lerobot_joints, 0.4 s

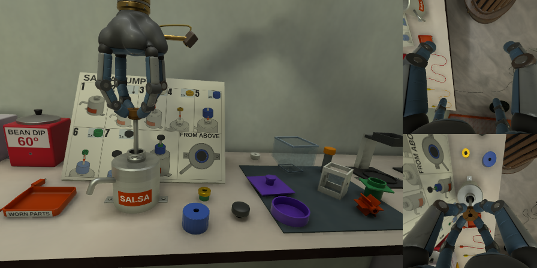R joints 10 90 -103 104 87 -77 -15, 548 125 985, 0 0 -100, -32 95 0, 29, tips 0 -23 178, 24 1 178, -1 26 178, -25 0 178. L joints -69 -64 101 145 82 -113 53, 338 480 1086, 8 -3 -100, -91 -40 -6, 195, tips 0 110 179, 110 0 179, 0 -110 179, -110 0 179. Torso joints 395. Base. Camera 103 217 1062, 83 -48 -28, -48 -87 7
{"right_j1.pos": 10.4, "right_j2.pos": 90.1, "right_j3.pos": -103.2, "right_j4.pos": 103.5, "right_j5.pos": 86.6, "right_j6.pos": -77.0, "right_j7.pos": -15.0, "right_grip.pos": 15, "right_thumb_x.pos": 0.0, "right_thumb_y.pos": -22.8, "right_thumb_z.pos": 177.9, "right_index_x.pos": 24.4, "right_index_y.pos": 0.6, "right_index_z.pos": 177.5, "right_middle_x.pos": -1.0, "right_middle_y.pos": 26.0, "right_middle_z.pos": 178.4, "right_ring_x.pos": -24.5, "right_ring_y.pos": -0.4, "right_ring_z.pos": 177.8, "left_j1.pos": -68.9, "left_j2.pos": -63.8, "left_j3.pos": 101.5, "left_j4.pos": 145.2, "left_j5.pos": 82.3, "left_j6.pos": -112.7, "left_j7.pos": 52.9, "left_grip.pos": 100, "left_thumb_x.pos": 0.0, "left_thumb_y.pos": 109.8, "left_thumb_z.pos": 178.8, "left_index_x.pos": 109.9, "left_index_y.pos": 0.0, "left_index_z.pos": 178.8, "left_middle_x.pos": 0.0, "left_middle_y.pos": -109.9, "left_middle_z.pos": 178.8, "left_ring_x.pos": -109.9, "left_ring_y.pos": 0.0, "left_ring_z.pos": 178.8, "t1.pos": 394.6, "forward.pos": 0.0, "left.pos": 0.0, "turn_left.pos": 0.0}

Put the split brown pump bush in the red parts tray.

{"right_j1.pos": 10.5, "right_j2.pos": 90.6, "right_j3.pos": -102.3, "right_j4.pos": 103.6, "right_j5.pos": 87.5, "right_j6.pos": -77.9, "right_j7.pos": -15.3, "right_grip.pos": 7, "right_thumb_x.pos": 0.0, "right_thumb_y.pos": 6.8, "right_thumb_z.pos": 158.7, "right_index_x.pos": -15.9, "right_index_y.pos": 0.0, "right_index_z.pos": 148.7, "right_middle_x.pos": -0.2, "right_middle_y.pos": -17.7, "right_middle_z.pos": 148.1, "right_ring_x.pos": 16.3, "right_ring_y.pos": 0.0, "right_ring_z.pos": 148.0, "left_j1.pos": -68.9, "left_j2.pos": -63.8, "left_j3.pos": 101.5, "left_j4.pos": 145.2, "left_j5.pos": 82.3, "left_j6.pos": -112.7, "left_j7.pos": 52.9, "left_grip.pos": 100, "left_thumb_x.pos": 0.0, "left_thumb_y.pos": 109.8, "left_thumb_z.pos": 178.8, "left_index_x.pos": 109.9, "left_index_y.pos": 0.0, "left_index_z.pos": 178.8, "left_middle_x.pos": 0.0, "left_middle_y.pos": -109.9, "left_middle_z.pos": 178.8, "left_ring_x.pos": -109.9, "left_ring_y.pos": 0.0, "left_ring_z.pos": 178.8, "t1.pos": 394.5, "forward.pos": 0.0, "left.pos": -0.1, "turn_left.pos": 0.0}
